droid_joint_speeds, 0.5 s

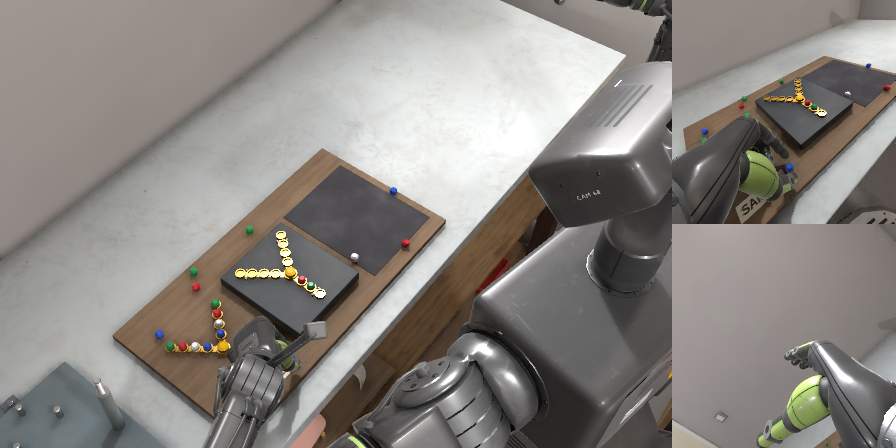R joints 40 36 34 133 -97 85 -86, 368 -255 489, 30 95 6, 95 -30 7, 96, tips 15 -12 123, 21 106 124, 4 106 125, -13 107 122, -28 104 102. L joints 40 83 -71 134 43 -30 68, 347 202 38, -6 -45 -89, -99 16 -1, 10, tips 15 -29 125, 16 -64 125, 6 -43 74, -10 -40 66, -21 -39 60. Torso joints 384. Camera -157 536 1093, 48 -41 -78, -65 -76 0

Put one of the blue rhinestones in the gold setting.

[0.00, 0.00, 0.00, 0.00, 0.00, 0.00, 0.00, 0.00, 0.000, 0.000, 0.000, 0.000, 0.000, 0.000, 0.000, 0.000, 0.000, 0.000, 0.000, 0.000, 0.000, 0.000, 0.000, -0.04, -0.06, -0.02, -0.07, -0.08, 0.03, 0.02, 0.90, 0.000, 0.000, 0.000, 0.000, 0.000, 0.000, 0.000, 0.000, 0.000, 0.000, 0.000, 0.000, 0.000, 0.000, 0.000, 0.000]
